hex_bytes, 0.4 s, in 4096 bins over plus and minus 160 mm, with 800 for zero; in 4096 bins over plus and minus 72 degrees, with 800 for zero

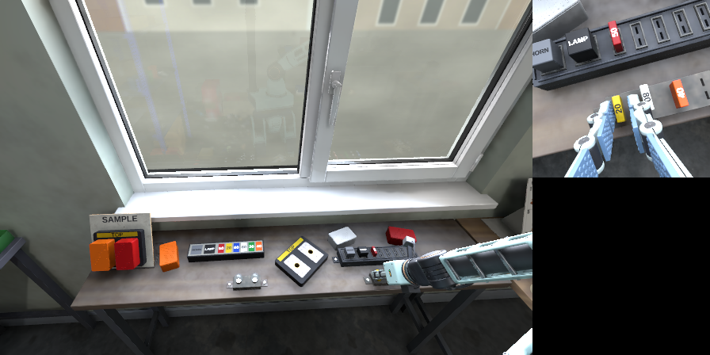R 381 731 429, -3 88 47, 100 0 5, 19. Base. Camera 777, 0 60 80, 100 0 0

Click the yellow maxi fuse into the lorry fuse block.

8127F97FE800800800DBF800800800
